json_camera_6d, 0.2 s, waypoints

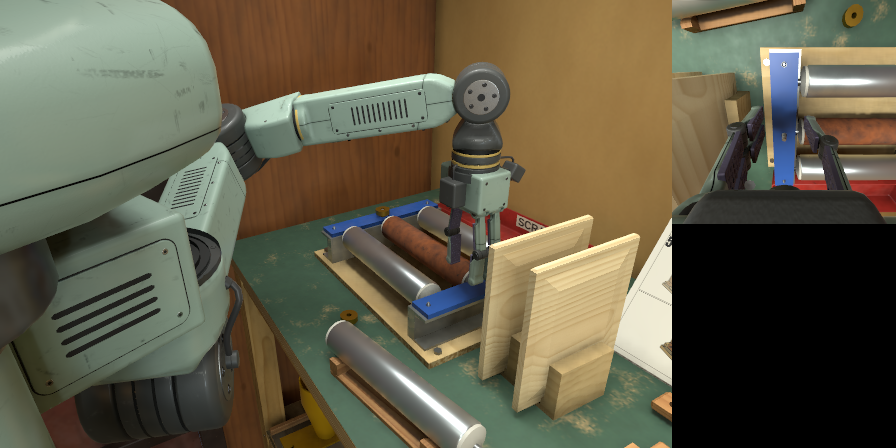R 196 55 707, 5 90 42, -45 -36 82, 52. Base. Camera 477, -6 -90 -42
{"arm": {"position": [0.196, 0.055, 0.707], "rotation": [-0.893, 0.234, -0.384, -0.446, -0.358, 0.820], "gripper": 0.052}, "base": [0.000, 0.000, 0.000]}

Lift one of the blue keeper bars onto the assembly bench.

{"arm": {"position": [0.196, 0.066, 0.713], "rotation": [-0.892, 0.236, -0.385, -0.448, -0.357, 0.820], "gripper": 0.052}, "base": [0.000, 0.000, 0.000]}
